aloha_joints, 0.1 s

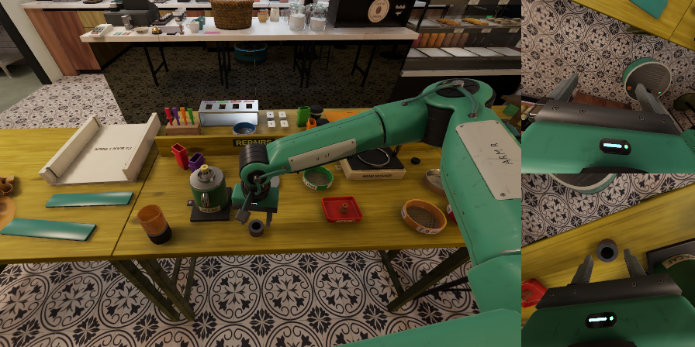R joints 96 27 -110 112 -91 71 101, 487 -61 49, -1 1 -100, 27 96 1, 59. L joints -53 84 79 112 96 -115 17, 379 570 274, 0 0 -100, 0 -100 0, 110. Torso joints 582. Base. Head -10 44. Camera 135 -12 577, 71 -12 -70, -17 -99 0
[-0.928, 1.458, 1.382, 1.955, 1.683, -2.013, 0.304, 1.00, 1.676, 0.468, -1.921, 1.961, -1.593, 1.241, 1.756, 0.54, 0.582, 0.000, 0.000, 0.000, -0.173, 0.768]

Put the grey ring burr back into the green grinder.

[-0.928, 1.458, 1.382, 1.955, 1.683, -2.013, 0.304, 1.00, 1.655, 0.463, -1.935, 1.957, -1.622, 1.227, 1.765, 0.54, 0.582, 0.000, 0.000, 0.000, -0.171, 0.768]
